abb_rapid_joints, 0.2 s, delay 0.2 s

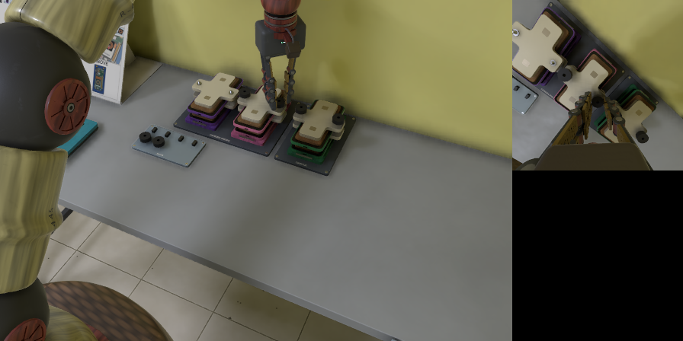R joints -8 41 14 72 0 53 -44, 736 94 89, -1 0 -100, 78 -62 0, 24. Torso joints 195. Base. Camera 23 -338 744, 56 39 -73, 56 -83 -2
MoveAbsJ [-7.6,40.7,14.4,72.1,-0.2,52.8,-43.8], vmax, fine, tool0;
g_MoveTo 24.0;
Set_torso [194.7];
Set_base [0.0,0.0,0.0];

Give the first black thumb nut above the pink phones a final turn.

MoveAbsJ [-7.6,40.8,14.4,72.0,-0.2,52.9,-43.7], vmax, fine, tool0;
g_MoveTo 39.0;
